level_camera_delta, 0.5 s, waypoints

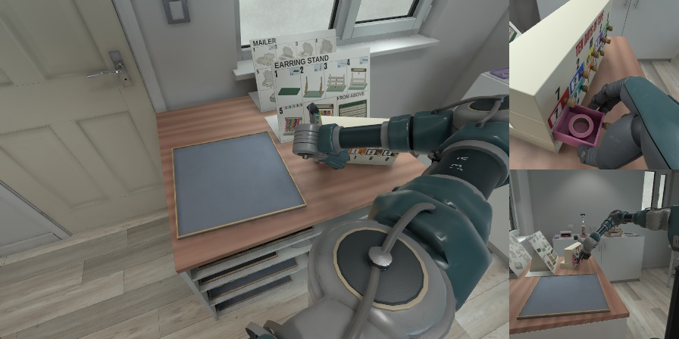R 243 529 534, 3 86 51, 100 0 -7, 43, tips 14 18 124, 23 76 125, 6 76 125, -10 43 55, -22 42 51. Base. Head -50 48. Camera 1419, 0 74 67, 100 0 0

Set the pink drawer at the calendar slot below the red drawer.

R500500503500500500502t500499500i500501500m500501500r500500500l500500500
